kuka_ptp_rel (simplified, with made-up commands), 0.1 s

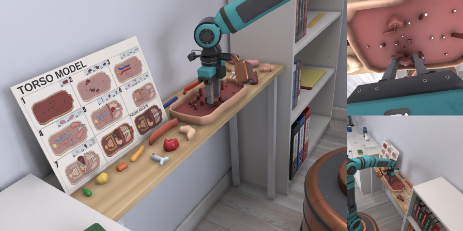R joints -2 0 118 0 62 -161, 615 18 798, 0 0 -100, -29 -96 0, 42. Camera 411 1032 1292, 29 -83 -47, -96 -26 -13

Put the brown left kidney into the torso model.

PTP_REL {A1 0.06, A2 0.21, A3 0.01, A4 0.17, A5 0.01, A6 -0.14}
GRIP(39.7)
